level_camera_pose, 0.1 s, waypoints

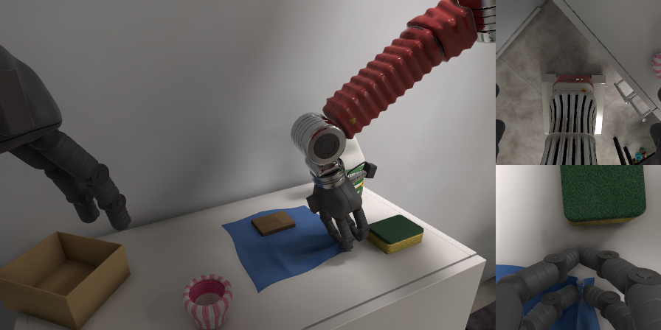R 181 404 538, 32 94 12, 34 0 -94, 0, tips 18 -5 148, 18 7 149, -18 10 148, -18 -7 148. L -165 150 182, 0 100 0, 37 0 93, 126, tips 18 74 147, 18 -74 147, -18 -74 147, -18 74 147. Camera 427, -2 40 92, 100 5 0
R545601385532594512534500406000t500500500i500500500m500500500r500500500 L459538295500600500537500593126t500500500i500500500m500500500r500500500

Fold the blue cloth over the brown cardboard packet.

R546600385532594511534500406000t500509496i500487494m500489495r500510495 L459538296
